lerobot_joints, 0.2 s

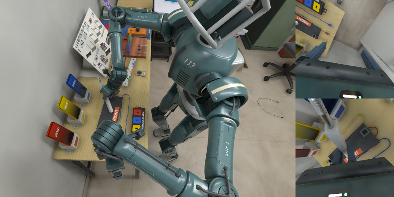R joints 92 26 -114 109 -123 71 -33, 470 -89 107, 42 -7 -91, -73 -62 -29, 15. L joints 101 60 -84 101 98 -104 43, 445 306 313, -1 1 -100, 0 100 1, 110. Torso joints 461. Base. Camera 409 456 906, -18 -51 -84, -97 24 6
{"right_j1.pos": 91.7, "right_j2.pos": 25.9, "right_j3.pos": -114.4, "right_j4.pos": 109.3, "right_j5.pos": -123.3, "right_j6.pos": 70.9, "right_j7.pos": -33.4, "right_grip.pos": 14, "left_j1.pos": 100.7, "left_j2.pos": 59.9, "left_j3.pos": -84.3, "left_j4.pos": 101.5, "left_j5.pos": 98.2, "left_j6.pos": -104.3, "left_j7.pos": 42.6, "left_grip.pos": 100, "t1.pos": 461.0, "forward.pos": 0.0, "left.pos": 0.0, "turn_left.pos": 0.0}

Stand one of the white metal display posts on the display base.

{"right_j1.pos": 93.3, "right_j2.pos": 11.0, "right_j3.pos": -115.4, "right_j4.pos": 100.6, "right_j5.pos": -124.1, "right_j6.pos": 77.7, "right_j7.pos": -38.7, "right_grip.pos": 0, "left_j1.pos": 100.7, "left_j2.pos": 60.0, "left_j3.pos": -84.3, "left_j4.pos": 101.5, "left_j5.pos": 98.3, "left_j6.pos": -104.2, "left_j7.pos": 42.6, "left_grip.pos": 100, "t1.pos": 460.9, "forward.pos": -0.1, "left.pos": -0.1, "turn_left.pos": 0.0}
